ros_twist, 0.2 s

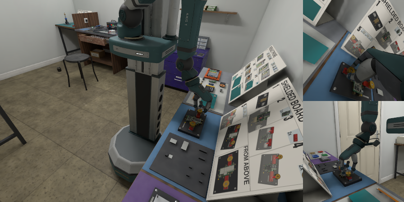R 144 436 49, 1 1 -100, 22 98 1, 9, tips 14 31 125, 16 65 126, 7 45 69. Base. Camera 742 462 483, -73 -35 -58, -46 89 4

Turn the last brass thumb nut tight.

twist: {linear: {x: 0.000, y: 0.000, z: 0.000}, angular: {x: 0.00, y: 0.00, z: 0.00}}
gripper: {position: 0.011}
thumb: {thumb_x: -0.008, thumb_y: -0.072, thumb_z: 0.015}
index: {index_x: -0.009, index_y: 0.071, index_z: 0.015}
middle: {middle_x: 0.000, middle_y: 0.000, middle_z: 0.000}
cmd_vel: {linear: {x: 0.000, y: 0.000}, angular: {z: 0.00}}
